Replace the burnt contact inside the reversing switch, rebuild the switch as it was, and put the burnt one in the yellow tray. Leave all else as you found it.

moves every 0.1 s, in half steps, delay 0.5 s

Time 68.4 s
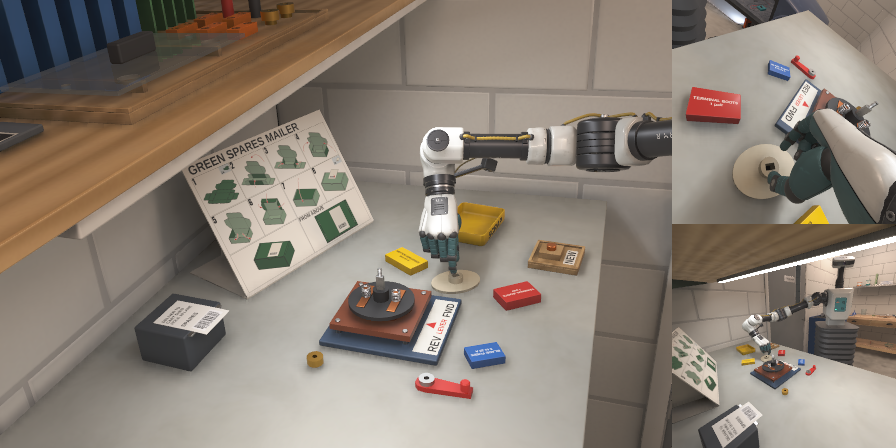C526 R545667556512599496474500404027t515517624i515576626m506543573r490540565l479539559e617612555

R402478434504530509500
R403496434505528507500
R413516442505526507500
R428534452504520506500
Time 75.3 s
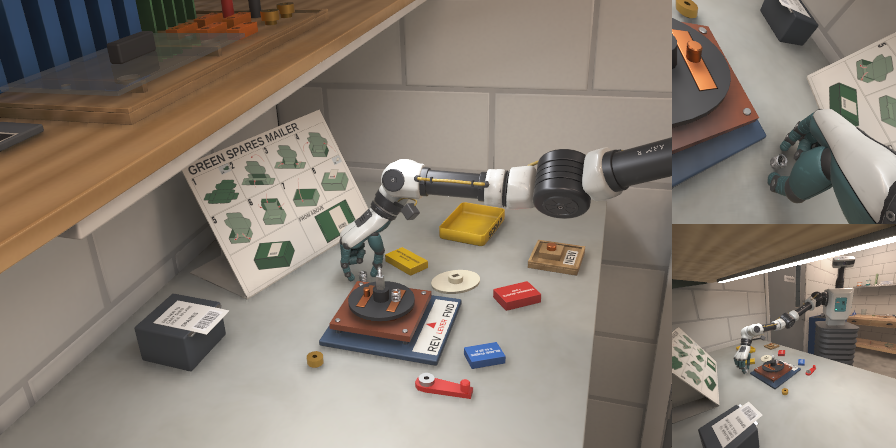C526 R501681566500600500402500482019t515523624i515571625m506544574r490541566l479539559e592623531

R506438393500444500500
R505456390500442500500
R504474396498446499500
R502490413498454499500
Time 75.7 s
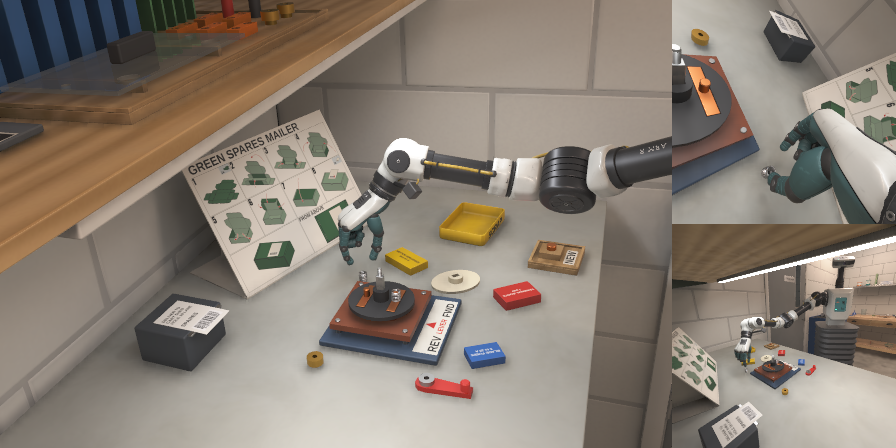C526 R501667559500600500405500470019t515523624i515571625m506543574r490541566l479539559e596623535

R502508436498466499500
R503520459498478499500
R504516479
R505504491499496502500
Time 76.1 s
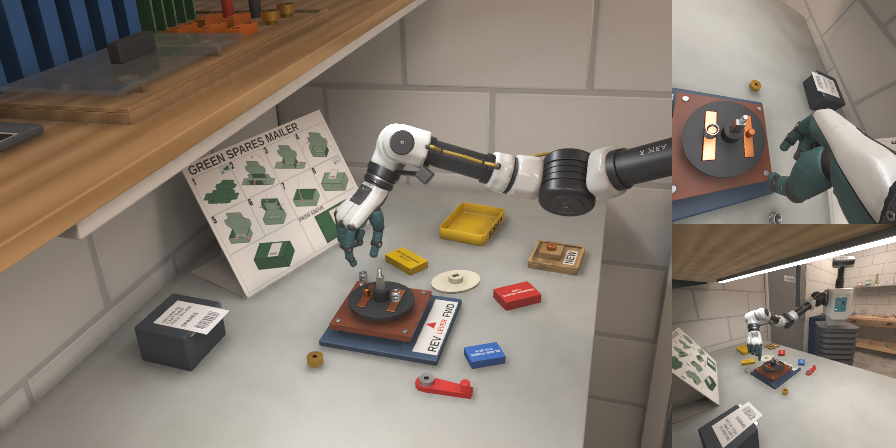C526 R502658536500600501426500433019t515523624i515571625m506543574r490541566l479539559e593624531

hold
R504496500
R503498499t500505500i500495500
R502512501501502498500
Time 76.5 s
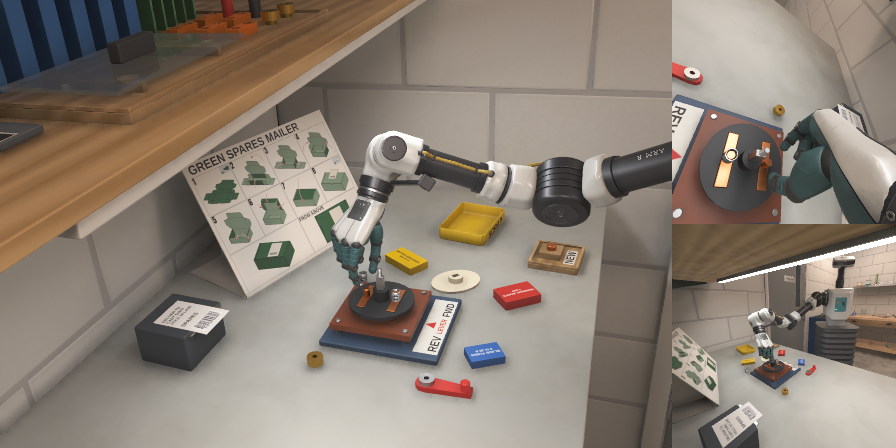C526 R501661529500600500436500423019t515523624i515571625m506543574r490541566l479539559e590625526

R504524502501504498500t500501500i500498500
R504528500t501505499i501494499m500500499r500500499l500500499
R504524500t500499500i500499500m500500501r500499500l500500501
R504512497t500503499i500496499m500500499r500500499l500499500
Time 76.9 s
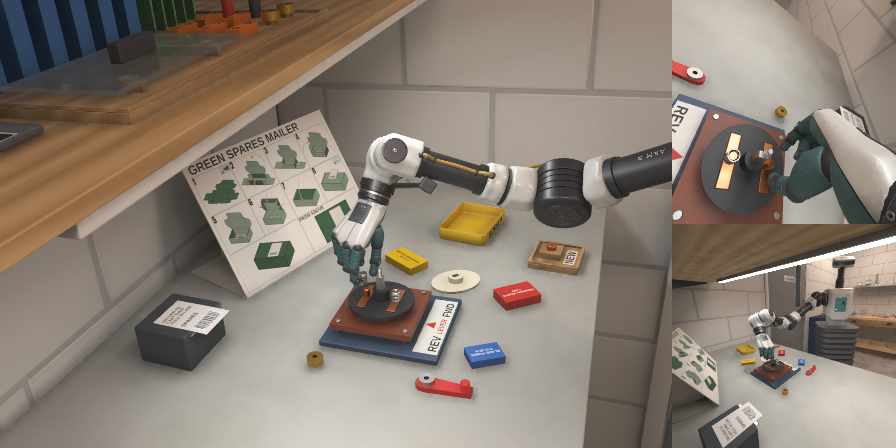C526 R502662529500600500437500423018t515524624i515570626m506543574r490541566l479539559e590626526

Rt500499500i500502500m500500501r500500501l500500501
Ri500502500
Rt500499501
Rt500503501i500497501
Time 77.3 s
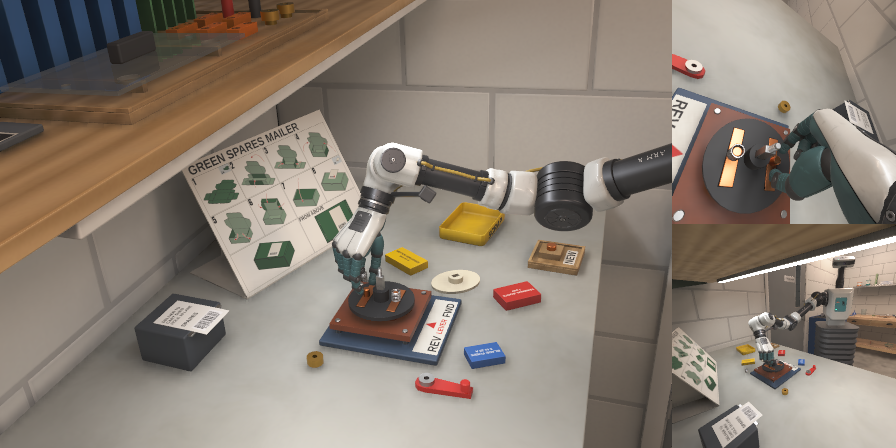C526 R502668529501600500435500424011t515528624i516564625m506543574r490540566l479539559e591627525

Ri500496500
Rt500505500i500495500
Rt500505500i500494500
Rt500505500
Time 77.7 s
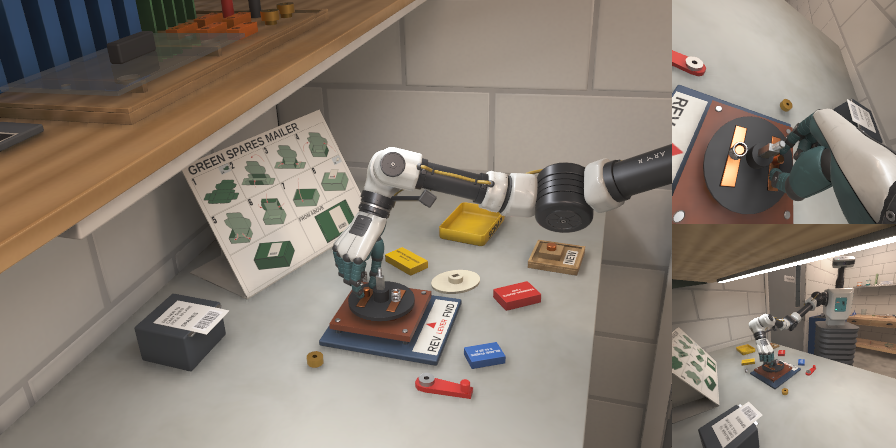C526 R502668529500600500435500424012t515528624i516566625m506543575r490540566l479539560e591627525

Rt500505500i501496500
Rt500505500i500500499
Rt500503498i501494498m500500499r500500499l500500499
Rt500507497i501489497m500500497r500500497l500500497
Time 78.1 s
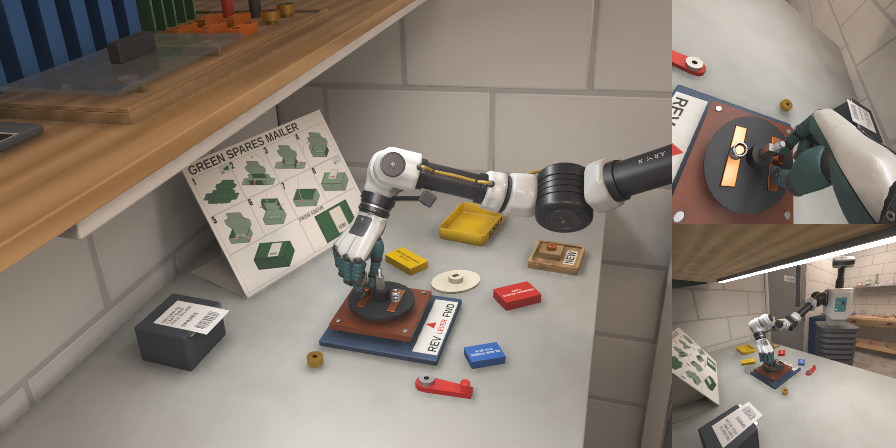C526 R502668529500600500435500424004t515533625i516561626m506543575r490540566l479539560e591627525

Rt501508497i502488497
Rm500500497r500500497l501500497
R504490500m500500497r500500497
R504480500i501491497m500500497l501501498
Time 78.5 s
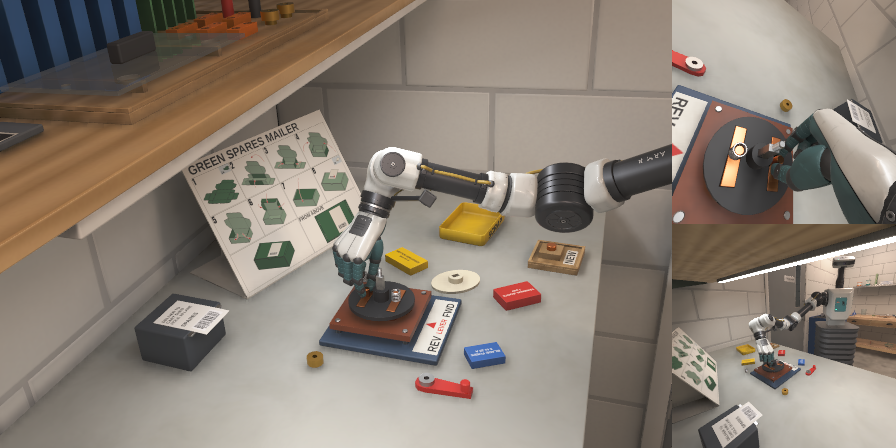C526 R502668529500600500435500424001t515536624i516559626m506543574r490540566l479539559e591627525

R503464499m500500497r500500497l500500498
R503448499
R504438497m500500497r500500497l500500498
R504434497
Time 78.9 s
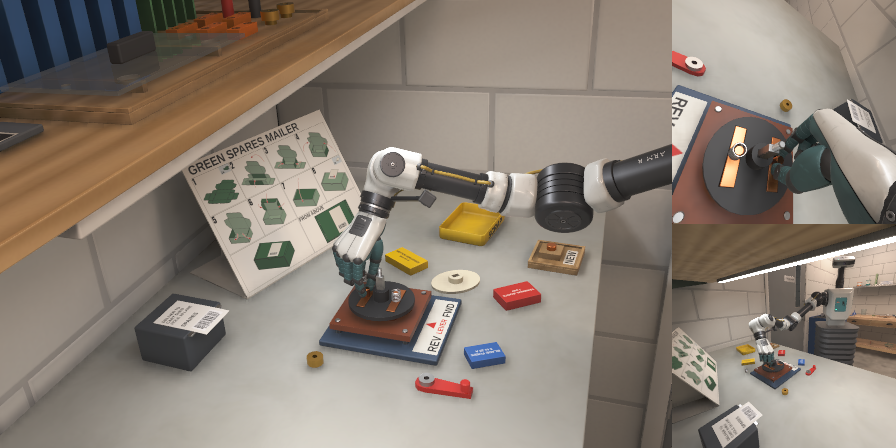C526 R502668529501600500435500424000t516535624i516558626m506543570r491540562l479539556e591627525

R504436497m500500497r499501498l500501498
R504440500
R504448505500506500500m500501498r500501499
R508464511500512500500
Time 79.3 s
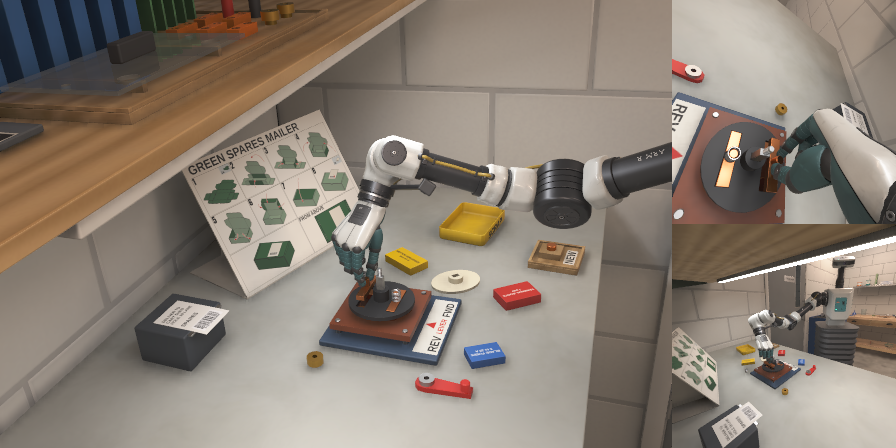C526 R502658529500600500435500424000t515535624i516557626m507544567r491540559l479540553e590625527

R517486524500526500500m500501498r500501499l500501499
R523508539500538500500
R530530556500554500500
R533546567500564500500r499501499
